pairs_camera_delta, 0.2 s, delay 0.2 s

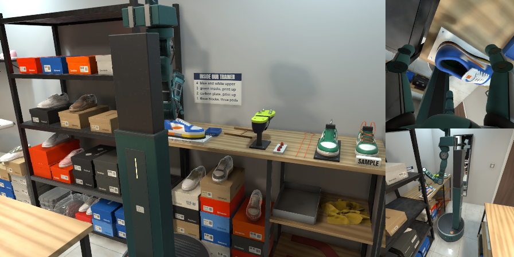R -141 -86 1849, 5 95 31, 89 10 -44, 148, tips 0 -84 153, 73 42 153, -74 42 153. Base. Camera 559, -3 -96 -27

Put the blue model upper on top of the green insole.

position x=-1 y=-29 z=+5 rotation rx=+4.7 ry=-0.6 rz=-0.4 thumb thumb_x=+0 thumb_y=-1 thumb_z=+0 index index_x=-1 index_y=+0 index_z=+0 middle middle_x=+1 middle_y=+0 middle_z=+0
